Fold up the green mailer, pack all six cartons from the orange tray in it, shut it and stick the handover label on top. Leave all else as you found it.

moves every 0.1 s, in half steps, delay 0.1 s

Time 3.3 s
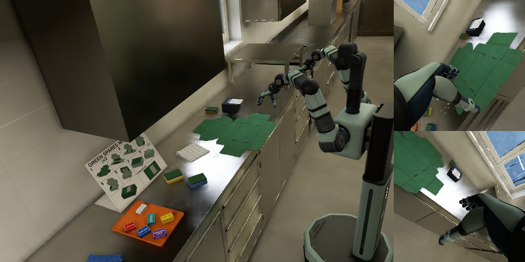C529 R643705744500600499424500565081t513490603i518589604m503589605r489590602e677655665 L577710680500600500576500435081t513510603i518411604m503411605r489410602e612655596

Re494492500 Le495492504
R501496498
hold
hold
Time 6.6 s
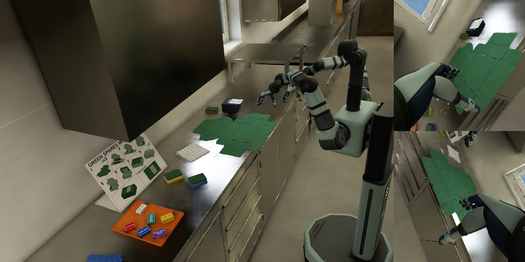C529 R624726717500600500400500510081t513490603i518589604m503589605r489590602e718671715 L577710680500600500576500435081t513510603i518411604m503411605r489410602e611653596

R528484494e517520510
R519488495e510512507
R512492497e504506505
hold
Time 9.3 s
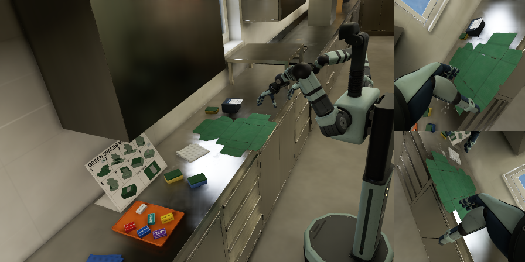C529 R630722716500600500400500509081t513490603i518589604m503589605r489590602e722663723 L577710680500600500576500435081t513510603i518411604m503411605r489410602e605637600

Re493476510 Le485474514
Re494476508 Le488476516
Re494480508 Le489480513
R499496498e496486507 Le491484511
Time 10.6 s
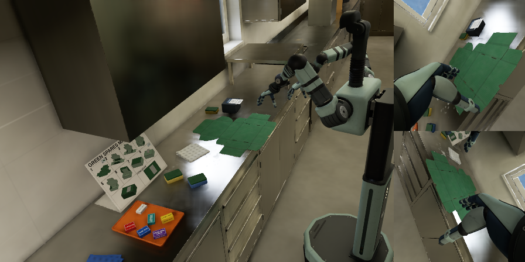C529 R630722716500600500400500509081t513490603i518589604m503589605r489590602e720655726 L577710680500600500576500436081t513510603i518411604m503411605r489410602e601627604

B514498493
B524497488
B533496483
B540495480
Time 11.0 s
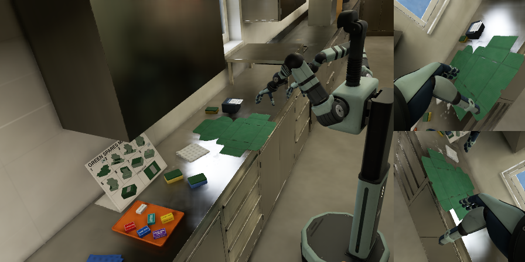C529 R629721722500600500401500512081t513490603i518589604m503589605r489590602e718655730 L574710688500600501575501434081t513510603i518411604m503411605r489410602e597627610

B545494478
B548494476
L505496495 B550493475
B547493476
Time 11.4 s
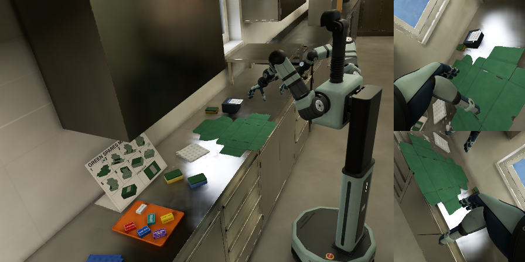C529 R622722742500600500402500519081t513490603i518589604m503589605r489590602e713655742 L566710712500600500570500428081t513510603i518411604m503411605r489410602e584627631

B543494478
B537495481
B529497486
B520498490
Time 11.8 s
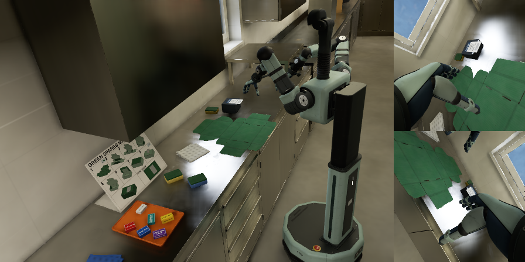C529 R619722760500600500403501525081t513490603i518589604m503589605r489590602e710655754 L561711733500600500565500424081t513510603i518411604m503411605r489410602e573627652

B509499495
hold
hold
hold
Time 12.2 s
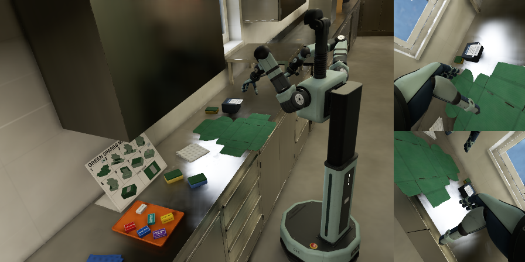C529 R619721763500600500403500526081t513490603i518589604m503589605r489590602e709655757 L560710737500600500564500423081t513510603i518411604m503411605r489410602e570627657

hold
hold
hold
hold
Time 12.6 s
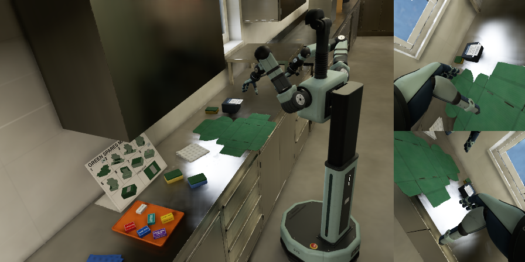C529 R618722763500600500403501526081t513490603i518589604m503589605r489590602e709655758 L560710737500600500564500423081t513510603i518411604m503411605r489410602e570627658

R502496493
hold
hold
Rm500498500
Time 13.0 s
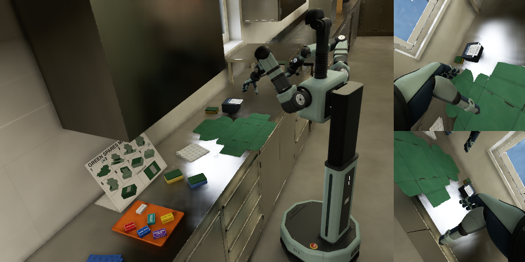C529 R619721762500600500403500526081t513490603i518589604m503589605r489590602e709655758 L560710737500600501564500423081t513510603i518411604m503411605r489410602e570627658

Ri498500500m500483498r500489501
Ri496500500m500460486r500467495
Ri496500500m501452466r501448474
Ri497500500m502465461r502455458
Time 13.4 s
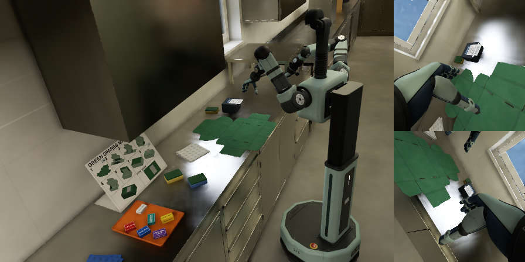C529 R619722763500600500403500526073t513490603i515589604m503561599r489568601e709655758 L560710737500600500564500423081t513510603i518411604m503411605r489410602e570627658

Rm502485471r502477459
hold
Rm500499496r501501492
Rm500500498r500500497
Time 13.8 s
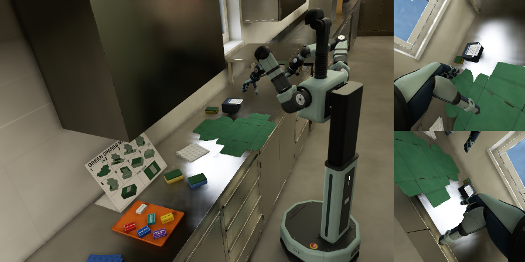C529 R619721763500600500403500526061t513489603i513589604m505537564r492534557e709655758 L560710737500600500564500423081t513510603i518411604m503411605r489410602e570627658

Rm500500499 Lt500502499i500498499
Lt500507497i500491496m500495498r500498499
Lt498514493i500484491m500487493r500492496
Lt500518488i500482488m500485490r500486491
Lt499514489i500486489m500485488r500485489
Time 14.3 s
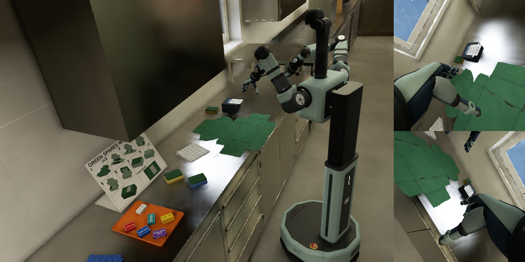C529 R619722763500600500403500526061t513489603i513589604m505537562r492534555e709655758 L560710737500600500564500423081t512516601i518404601m503406603r489408601e570627658

Lt500508492i500491492m500490492
Lt501504496i500495495m500493495r500492494
Lt501502498i500498497m500497498r500495496
R499500496t500501500 L499500496t501500500i500503502m500501501r500500501
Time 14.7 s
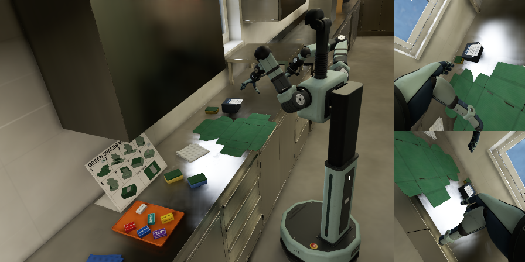C529 R619722763500600500403500526061t513489603i513589604m505537562r492534555e709655758 L560710737500600500564500423081t512530590i518391591m503391592r489393590e570627658

R489510474502498506500t500504501i500496501 L485514492500512500500t500496503i500509506m500505504r500505504
R472526445502496514500t500507501i500493501 L462532483500526500500t500493506i500512508m500509507r500509507
R461538428503494518500t500509498i500490497 L449546479500534500500t500490508i500512509m500511508r500511508
R458542424503492520500t500510494i500490493 L444548478502538499500t500490507i500512508m500511508r500512508
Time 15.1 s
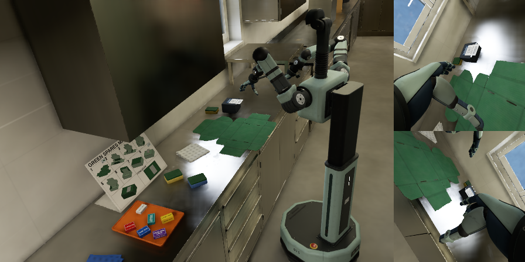C529 R616725757495600501403495525055t513493604i513585605m505537562r492534555e707655759 L556714736500600500556500417081t513528592i518398596m503394595r489395593e565629655

R459544426503492520500t500511489i500490489 L447550480501538498500i500505503m500511507r500508505
R461544428503494520500t500511488i500491489 L449550481500538500500t500494503i500506502m500506503r500505503
R460544432501494520500t500507497i500496499 L451550480500536500500t500495503m500505502r500503502
R458548433501494520500t499499499i499501499 L451554480500536500500t500495503i500501500m500501500
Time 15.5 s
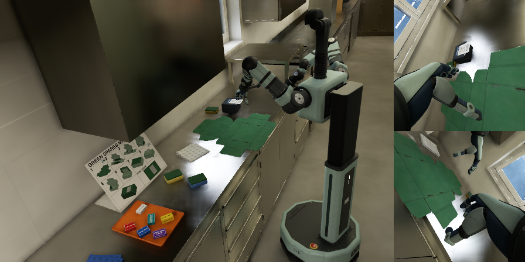C529 R606734742481598503404481519034t513507595i513571595m505537562r492534555e695659763 L544725732500600500531500405081t513518599i518409603m503407604r489406600e551638649

R462550430503494520500t500501498i500499498 L451554480500538500500t500494501i500505501m500506501
R466550422504492522500t500503499i500497499 L449556481500538500500t500504498i500497499m500501501r500501500
R471548425502492522500t501514498i502486497m500500498r500500498 L452554482500534500500t500502499
R474546437501494518500t500500498i500500498m499500500r500500501 L458550483500532500500t500500501m500498500
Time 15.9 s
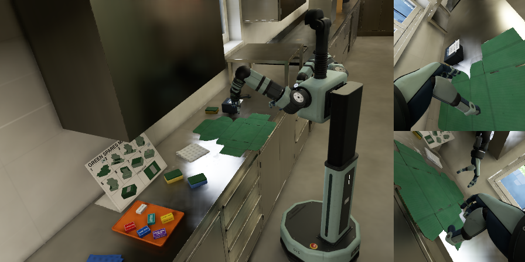C529 R596746726466594504407466513031t513510593i513569593m505537562r492534555e680676769 L533738728500600500503500400081t513512602i517416606m503411604r489408602e542648646

R472546443503496518500t500502499i500499499m500500499r500501500 L462548483502532499500
R469552440503496520500t500495498i499506499m500500501r500500501 L458554483502534499500
R470550446503496520500 L454558484500534500500
R484528471 L454558484500532500500
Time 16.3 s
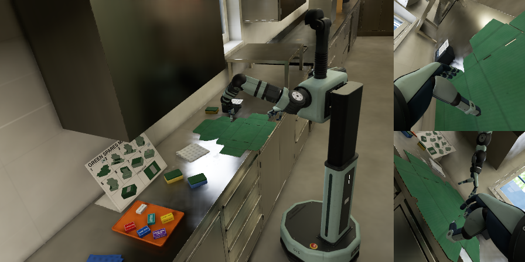C529 R590757712455589503411455508025t513514591i513566592m505537562r492534555e673712765 L523749724500600500477500403081t513513602i517410604m503409604r489408601e536659647

R496506493504500505500i500501500 L463550487500528500500
L479530491500518500500
L493510496501508502500
L499500498
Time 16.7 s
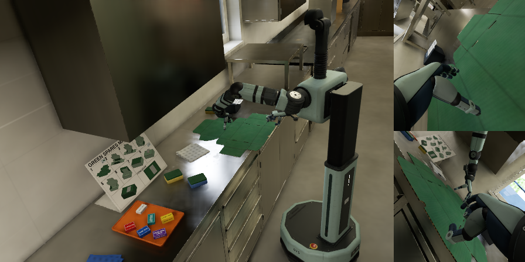C529 R587761708451587504413450507028t513512590i513568591m505537562r492534555e671721761 L514760721501600500458500409081t513513602i517410604m503409604r489408601e534671652

L504500499500500500500
R503500497
hold
hold
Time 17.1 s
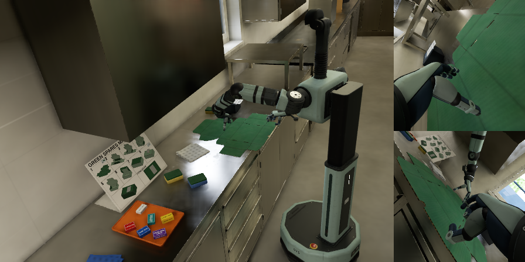C529 R587761708450587504414450507028t513511590i513568591m505537562r492534555e671721761 L514761721500600500457500410081t513512602i517410604m503409604r489408601e534672652

hold
hold
R506500498 L505496496
hold
L504496499
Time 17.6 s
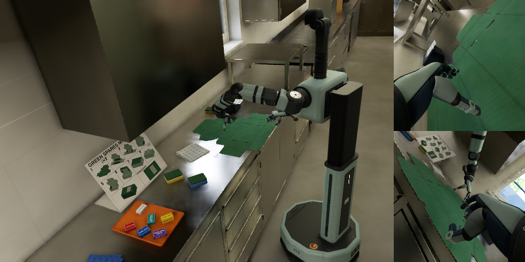C529 R587761708450587504414450507028t513511590i513568591m505537562r492534555e671721761 L514761721500600500457500410081t513512602i517410604m503409604r489408601e534671652

hold
hold
R502526499 L503534497
R500554500e505522488 L505564496
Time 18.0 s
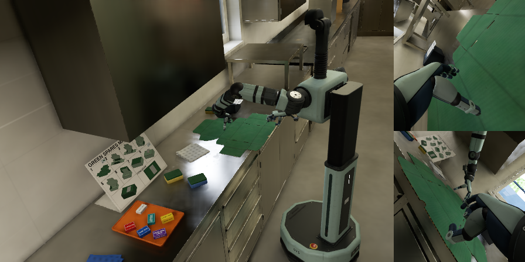C529 R587761708450587504414450507028t513511590i513568591m505537562r492534555e671721761 L514761721500600500457500410081t513512602i517410604m503409604r489408601e534671652

R499564498e506528486 L506556498
R496558501 L504530499
R484536509 L503518495
R469510517
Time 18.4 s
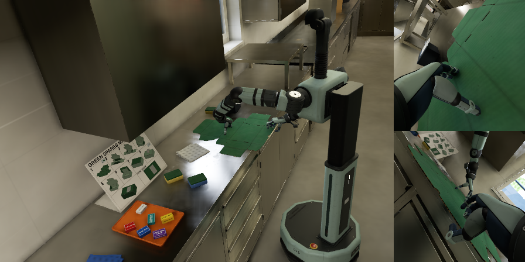C529 R587774708450587505414450506028t513511590i513568591m505537562r492534555e672726758 L514769721500600502457502410081t513512602i517410604m503409603r489408601e533678654

R475482515499500498500
R488458508499500496500 L503516495m500500502
R493434504498500494500e497450526 Lt500499500
R491416505497500490500t499500500e495426533 L503516495
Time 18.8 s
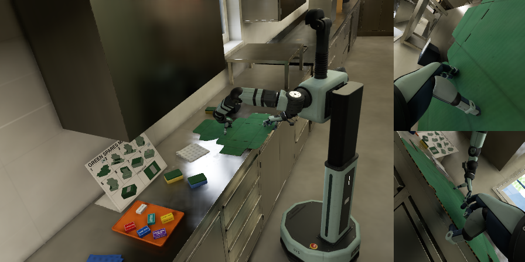C529 R582769711452588504413452507028t513511590i513568591m505537562r492534555e668721760 L514769722500600503457503410081t513513602i517410604m504409604r489408601e533679654

R485414506499498490500e480398533 Lm499499502
R482422509499498490500e466372526
R477426513499498490500e455362508 Lt500498501
R470428519499500490500e457372493
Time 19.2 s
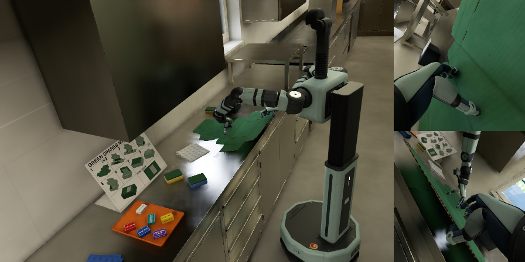C529 R578751713457590503410457507029t513511591i513568591m505537562r492534555e664700766 L514769722500600503457503410081t513513602i517410604m504410604r489408601e533679653

R461428525499502490500e463394485 Lt500497501
R454430529500502492500e472418483 Lm498498501
R447430533e486438485
R440434537e486454485 Lt500497501m498498501
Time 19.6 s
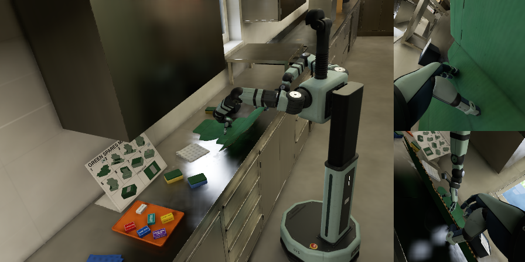C529 R569734718462592503408462507029t513511591i513568591m505537562r492534555e657678764 L514769722500600503457503410081t513513602i517410604m504409605r489408601e533679653

R434442539499500498500e484468486
R434452539e479478485 Lt500497501
R441462533e480486487 Lt500497501m498498501
R461476523e483494490
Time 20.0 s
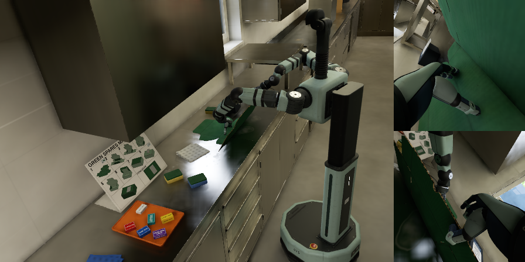C529 R555722726463593503408463508029t513511591i513568591m505537562r492534555e653670761 L514769721500600503457503410081t513512602i517410604m504409605r489408601e533679653

R479488514
R493496506
Rt500501499 Lt500497501
R501500502
R517510493
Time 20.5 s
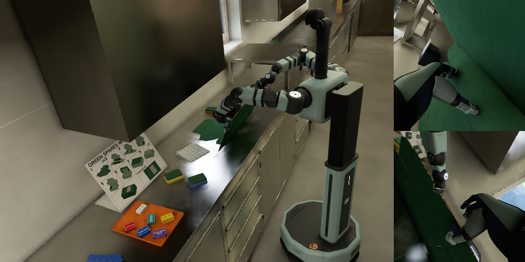C529 R551720728463593503408463507029t513511591i513568591m505537562r492534555e651669760 L514769721500600503457503410081t513512602i517410604m504409605r489408601e533679653

R549528476 Lm497498501
R566540467
R557540472
R546538477e509524510
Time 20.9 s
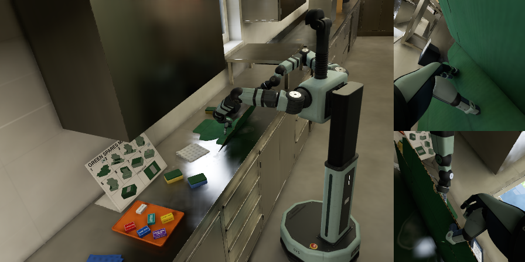C529 R559725724462593503408462507028t513512590i513568591m505537562r492534555e654670762 L514769721500600503457503410081t513512603i517410604m503409605r489408601e533679653

R540538481t500499500
R542546480
R551566473501500502500 Lm498498500
R552580471500500506500
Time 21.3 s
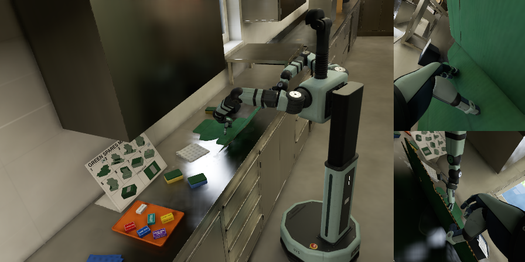C529 R569734718462593503408462507028t513511590i513568591m505537562r492534555e656675764 L514769721500600503457503410081t513512603i517410604m503409605r489408601e533679653

R544578478498500509500e535602513
R533570485498500509500e546620508
R526570489500500508500e540620495
R519576493501500510500e524610481
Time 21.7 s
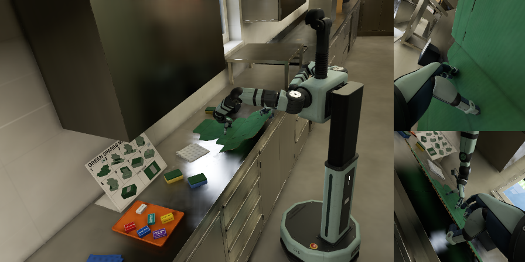C529 R578751712458591503410458507029t513511590i513568591m505537562r492534555e663697766 L514769721500600503457503410081t513512603i517410604m503409604r489408601e533679653

R513578496501500510500e513594473 L507508494m498498501
R510582499503502510500 L525470485
R508574500503502510500 L547440475e504424468
R507542496502500508500 L573448465498504501500t501501500m501501500
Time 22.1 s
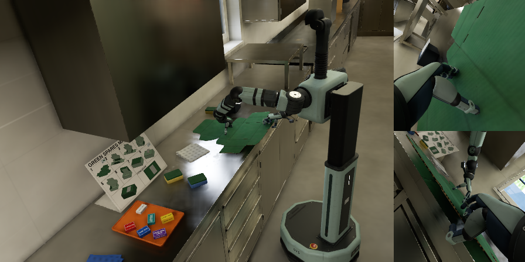C529 R582769711453588504412453507029t513511590i513568591m505537562r492534555e667718761 L516768720501600501457501410081t512510603i517410604m501407605r489408601e533675652

L592482456498508501500m502502500
R503500497 L595500455498508501500t500502500
L585504462498508501500
L550502478500506500500
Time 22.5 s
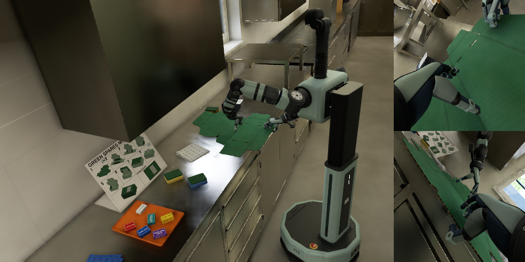C529 R583775710450587505414450507029t513511590i513568591m505537562r492534555e667722759 L534761712500600500453500412081t513511603i517410604m503408605r489408601e534662645

hold
hold
hold
hold
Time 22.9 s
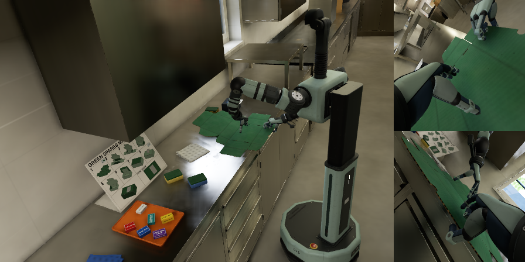C529 R582775711450587504414450507029t513511590i513568591m505537562r492534555e667722759 L540762709500600500451500413081t513512603i517410604m503408605r489408601e535660644

L504504499
R502498499 L504528501
R502498501 L502548501
R501498502 L502544499
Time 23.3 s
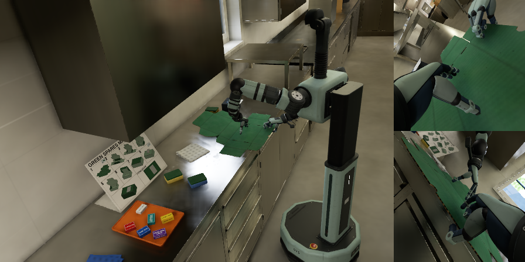C529 R582775711450587504414450507029t513511590i513568591m505537562r492534555e667722759 L541766709500600500451500413081t513512603i517410604m503408605r489408601e534662645

R501492502 L502528499
R498470501498498492500 L503518495
R492450502498498484500
R481444507497500482500
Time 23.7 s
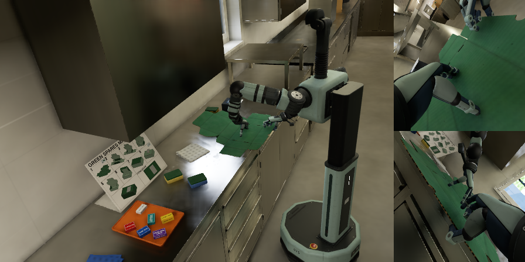C529 R582770711454589503412454506029t513511591i513568591m505537562r492534555e666719761 L541769710500600503451503413081t512512603i517410604m503409604r489408601e533667646

R472444512497500482500e467400522
R462450521499498482500t500502499e460400511
R452460528499500482500e458426499
R445472532501502487500 Lt501499500
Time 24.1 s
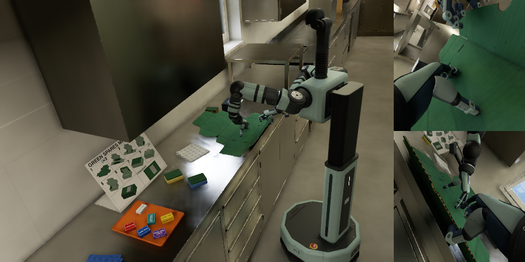C529 R576760715465594502406465506030t514509591i513568591m505537562r492534555e660699765 L541770710500600503451503413081t512513602i517410604m503409604r489408601e533667646

R445482532t499503499
R443494534499500504500
R445506534500500515500 Lm500499502
R450520530501500518500t498502499 Lt501499501
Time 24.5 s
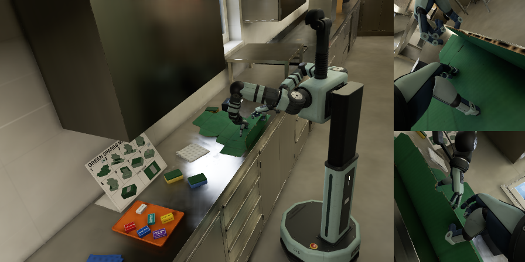C529 R564757721466594503406466507029t514511591i513568591m505537562r492534555e654693763 L541770710500600503451503413081t513513602i517410604m503409604r489408601e533667646

R456528527501500518500t498502499
R472522518501500512500
hold
R497508505501500502500 Lt501499500
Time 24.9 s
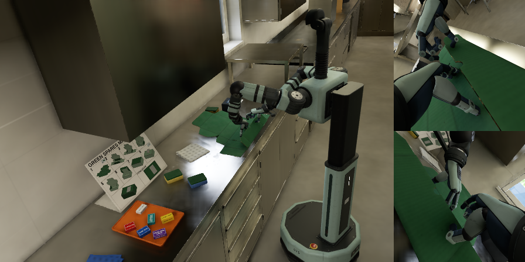C529 R557761725457590503410457507028t513512590i513568591m505537562r492534555e652699762 L541769710500600503451503413081t512512603i517410604m502408605r489408601e533667646

hold
Rt498500500
Lm502501501
Lt502499501
Rt498499500 L503516495492500500500
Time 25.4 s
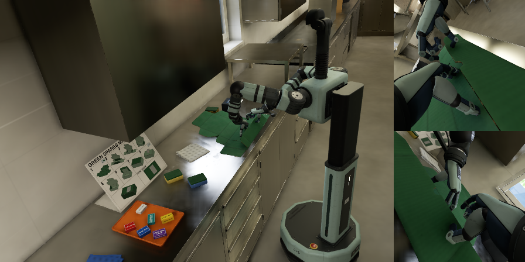C529 R557761725457590503410457507028t513512590i513568591m505537562r492534555e653699762 L541769710500600504451503413081t512512602i517410604m502408605r489408601e533667646

Lm502502501
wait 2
Lt502498500m502502501
hold
R501506502
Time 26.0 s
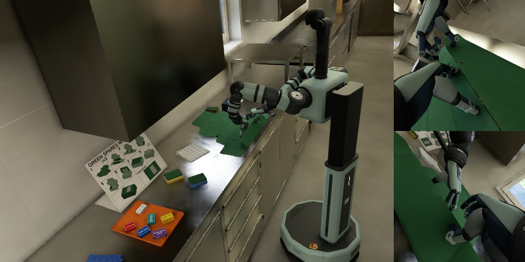C529 R556761725457590503410456507028t513511590i513568591m505537562r492534555e652699762 L540769710500600503451503413081t513512603i517410604m503408604r489408601e533667646

R517492493500500494500
R538478479498500486500e513476511 Lm502503502
R557478467499500482500t499499500e516478512 Lt501498501
R568490462499500482500e511480509
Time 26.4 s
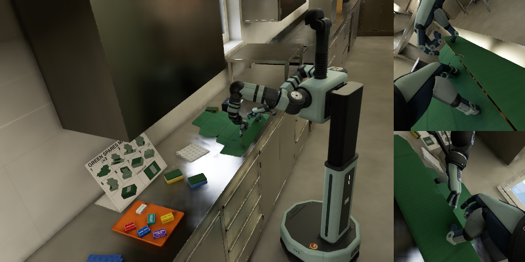C529 R560758723461592503408461507028t511511590i513568591m505537562r492534555e654696763 L540770710501600503451503413081t514512602i517410604m504408604r489408601e533667646

R567502465 Lt500498501m501504502
R560512469t501500500
R538510481499500498500
R515504494t502500500 Lm501504502
